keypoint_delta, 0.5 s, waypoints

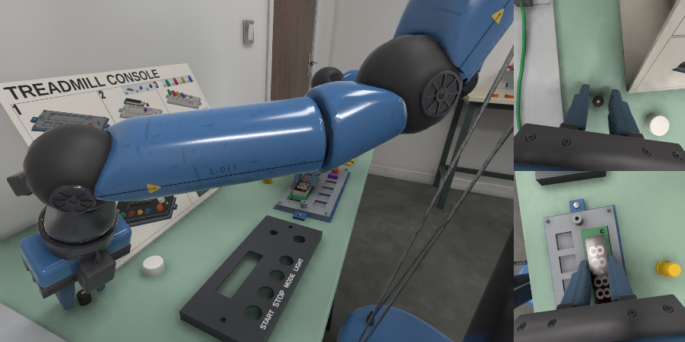R 116 295 609, -21 89 -40, -91 -3 41, 27. L -227 305 296, -34 90 28, 63 0 78, 29. Base. Camera 328, 1 41 91, 100 -2 0

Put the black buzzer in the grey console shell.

R495503500501500502512502498 L500499500487501484513501517 B500500500
